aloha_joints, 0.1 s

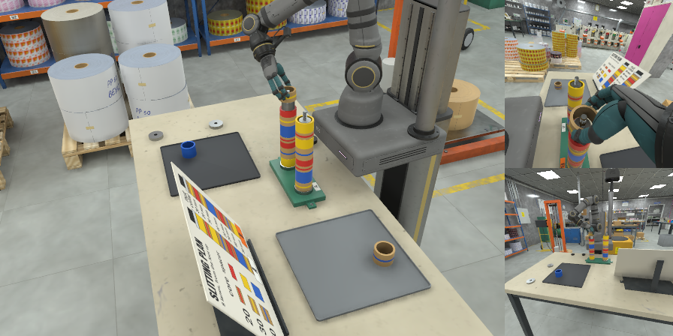R joints 32 2 -3 122 38 90 -88, 292 -25 1063, -46 34 -82, 59 80 0, 42, tips 12 10 104, 18 64 105, 3 65 105. Torso joints 571. Base. Camera 763 1042 1646, -25 -77 -59, -94 35 -5
[0.557, 0.030, -0.044, 2.122, 0.667, 1.577, -1.532, 0.52, 0.012, 0.010, 0.104, 0.018, 0.064, 0.105, 0.003, 0.065, 0.105, 0.571, 0.000, 0.000, 0.000]

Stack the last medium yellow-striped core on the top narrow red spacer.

[0.556, 0.070, -0.046, 2.155, 0.670, 1.519, -1.579, 0.33, 0.014, 0.031, 0.101, 0.018, 0.050, 0.102, 0.003, 0.057, 0.103, 0.571, 0.000, 0.000, 0.000]
